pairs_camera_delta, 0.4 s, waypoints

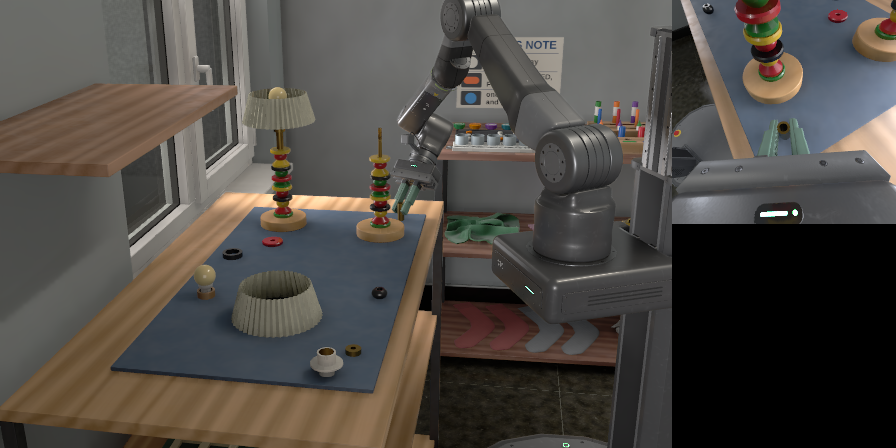R 157 -38 2022, -41 86 -29, -80 -19 57, 15. Base. Camera 699, -2 -94 -34

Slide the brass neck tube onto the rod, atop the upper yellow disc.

position x=-19 y=-124 z=-75 rotation rx=+0.3 ry=-1.9 rz=-0.8 grip=-5 | base forward=+0 left=+0 turn_left=+0.0
